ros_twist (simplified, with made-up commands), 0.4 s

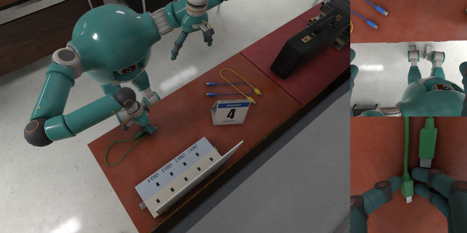R 481 -70 19, 23 19 -96, -95 -17 -26, 14, tips 0 -18 146, 12 12 145, -12 15 146. L 404 171 305, 0 0 -100, 0 -100 0, 126, tips 0 75 145, 12 -74 147, -12 -74 147. Base. Camera 839 -189 844, -38 27 -89, 54 84 2

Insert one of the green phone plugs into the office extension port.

right_twist: {linear: {x: 0.000, y: 0.000, z: 0.000}, angular: {x: -0.01, y: 0.01, z: 0.00}}
right_gripper: {position: 0.008}
right_thumb: {thumb_x: 0.000, thumb_y: 0.000, thumb_z: 0.000}
right_index: {index_x: 0.000, index_y: -0.013, index_z: 0.000}
right_middle: {middle_x: 0.000, middle_y: -0.008, middle_z: 0.000}
left_twist: {linear: {x: 0.000, y: 0.000, z: 0.000}, angular: {x: 0.00, y: 0.00, z: 0.00}}
left_gripper: {position: 0.126}
left_thumb: {thumb_x: 0.000, thumb_y: 0.000, thumb_z: 0.000}
left_index: {index_x: 0.000, index_y: 0.000, index_z: 0.000}
left_middle: {middle_x: 0.000, middle_y: 0.000, middle_z: 0.000}
cmd_vel: {linear: {x: 0.000, y: 0.000}, angular: {z: 0.000}}
